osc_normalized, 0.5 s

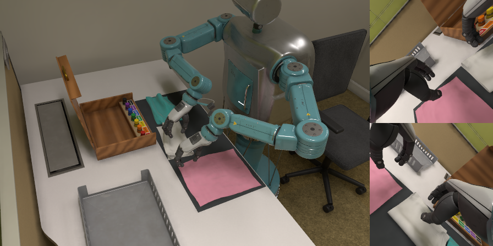R 500 100 87, 2 4 -100, 100 7 2, 40, tips 15 20 124, 21 75 125, 4 74 125. L 523 256 88, 1 -4 -100, -100 7 -1, 40, tips 15 -19 124, 21 -74 125, 4 -74 126. Base. Camera 915 959 955, -35 -67 -65, -90 42 5

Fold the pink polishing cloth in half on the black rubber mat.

[0.000, 0.000, 0.000, 0.000, 0.000, 0.000, 0.17, 0.000, 0.000, 0.000, 0.000, 0.000, 0.000, 0.000, 0.000, 0.000, 0.000, 0.000, 0.000, 0.000, 0.000, 0.000, 0.17, 0.000, 0.000, 0.000, 0.000, 0.000, 0.000, 0.000, 0.000, 0.000, 0.006, 0.701, -0.003]
